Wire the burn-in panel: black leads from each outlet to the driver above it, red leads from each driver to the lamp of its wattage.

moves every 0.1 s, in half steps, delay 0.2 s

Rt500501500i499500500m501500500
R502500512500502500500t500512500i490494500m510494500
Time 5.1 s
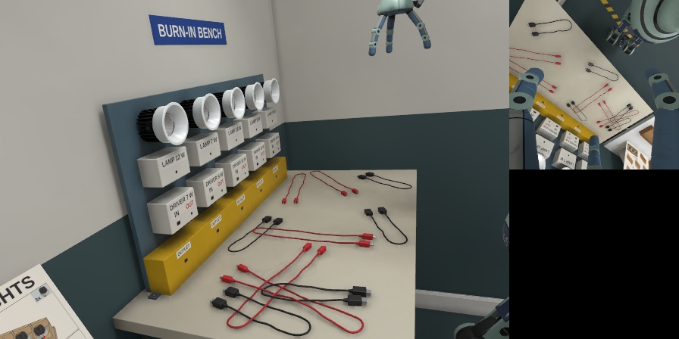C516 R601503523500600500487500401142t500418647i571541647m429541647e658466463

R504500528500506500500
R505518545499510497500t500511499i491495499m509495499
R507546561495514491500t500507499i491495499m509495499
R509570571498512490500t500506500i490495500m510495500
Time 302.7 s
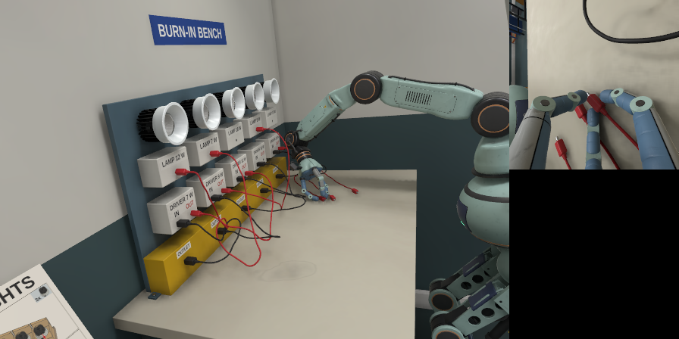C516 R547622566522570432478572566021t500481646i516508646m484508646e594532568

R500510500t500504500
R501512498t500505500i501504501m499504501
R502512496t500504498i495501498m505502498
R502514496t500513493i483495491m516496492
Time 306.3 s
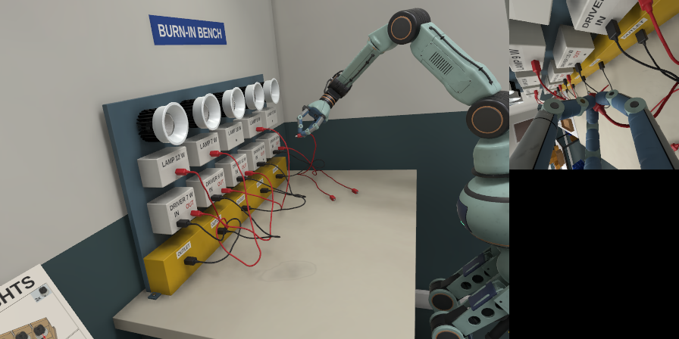C516 R538569600428558463567572483005t500494643i511504645m488504645e627488564

R477464544468554504500
R473468543472546505500
R467474538478536506500t500508496
R466484533484524506500
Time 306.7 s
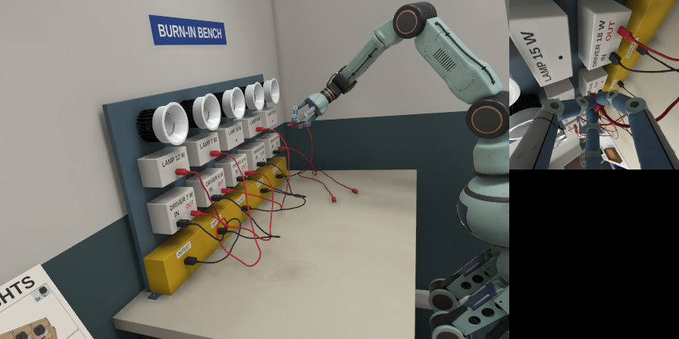C516 R534561610416551481552564444005t500494643i511504645m488504645e630484561

R471492522493512506500
R479500513
R489502506t500507496m533491475
hold
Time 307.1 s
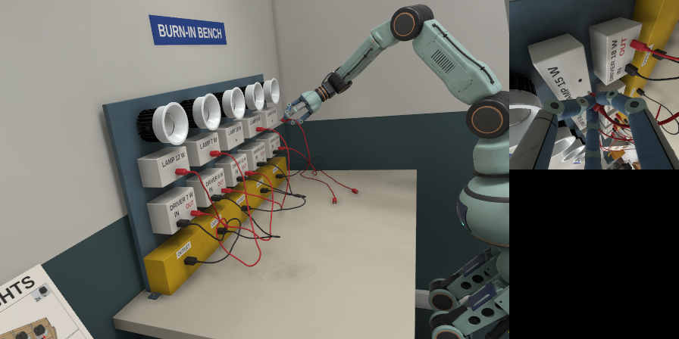C516 R527557618411546492536558427005t500494644i511504645m488504645e628485562

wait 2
Rt500506497i467491475m533491476
hold
Rt500505497m533491475
hold
Rt500505498
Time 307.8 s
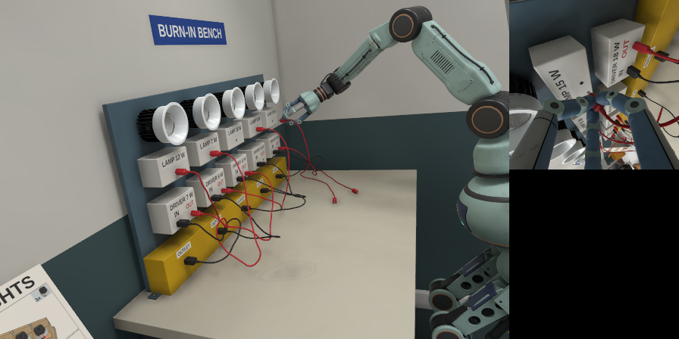C516 R526557618411546493536559428005t500493643i511504645m488504645e627486563

hold
Rt500505498
hold
Rt500504498
Ri467491474
hold
hold
Ri466491474m534492474
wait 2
R495500502
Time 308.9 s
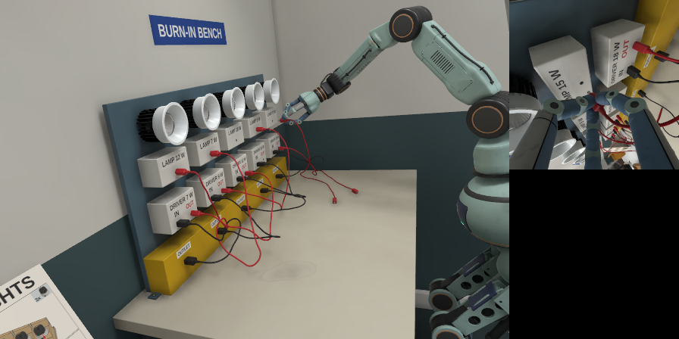C516 R526557618411546493536559428005t500493644i511504645m488504645e627486563

R490498504
R487500505501500503500
R485502505t500503499
R485500505
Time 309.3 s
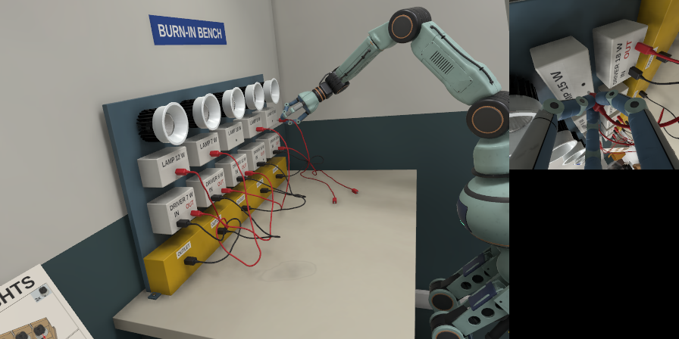C516 R525557619411545493536559428005t500493644i511504645m488504645e627487563

R487500505
R489500506
R489500506i466492473
R490500504
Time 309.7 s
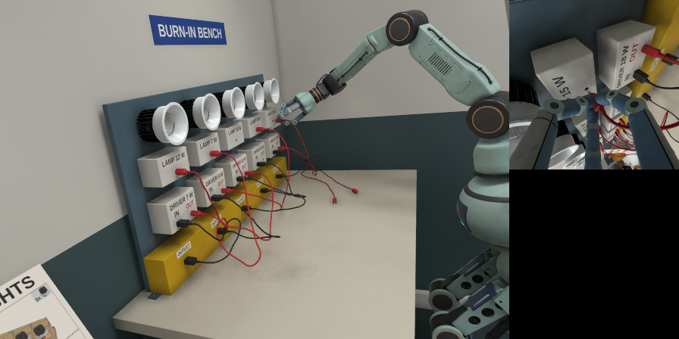C516 R521557620411545493536559428005t500493644i511504645m488504645e625489564

R490500502
R488500503
R483502504i466491474
R481502505
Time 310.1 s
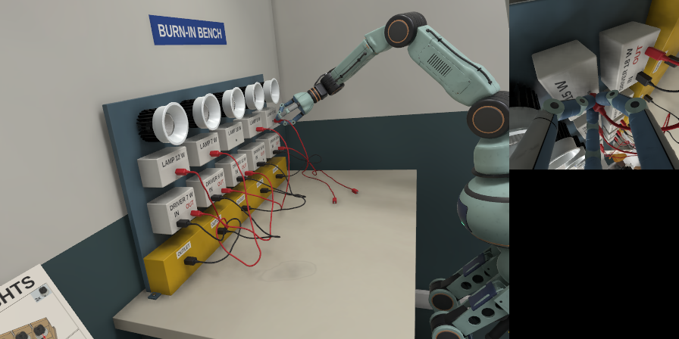C516 R520557621411545493536559428005t500493644i511505645m488504645e624490565

R481502505
R481504505
hold
Rt500514490i473485480m527485480
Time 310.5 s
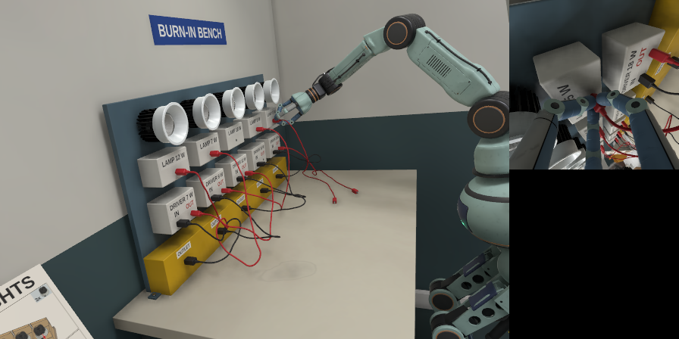C516 R518557622411545493536559428005t500494643i511506645m488505645e623491566

hold
hold
R494502500t500512492m528486480
R502502496t500511493i475486482m526488482
R503500497t500505497i488494493m513494493
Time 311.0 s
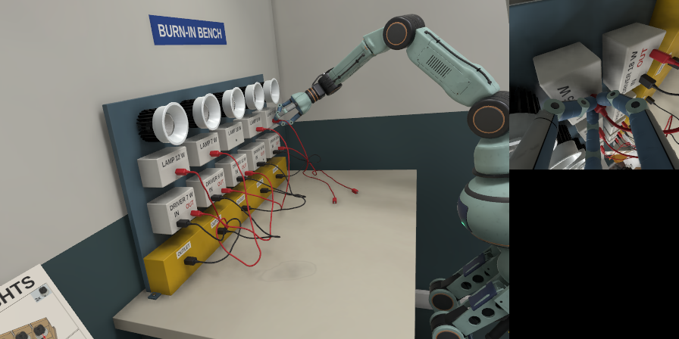C516 R518557622411545493536560428004t500496642i511506645m488505645e623492566

Rt500500499i500501500m500501500
R501500498t500499499i501502500m499502500
Rm499502500
hold
Rt500499500i501502500m499502500
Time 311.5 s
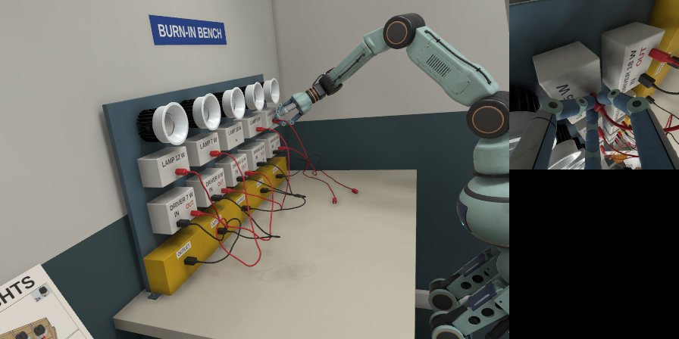C516 R518557622411545493535560428009t500493642i514506645m486505645e623491566

R504498500t500489503i505505501m495505501
R510496498t500485504i507506501m494506501
R518494499t500487504i505504501m496504501
R527492498t500494502i502501500m499502500
R538488499
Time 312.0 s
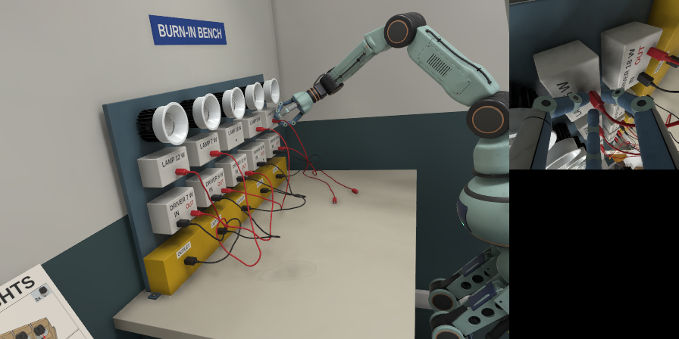C516 R520557621411545493536560428025t500482645i519510646m481510646e624490565

R547486496t500499500
R553490481506496496500
R559500464512488492500m499500500
R558520446522472490500
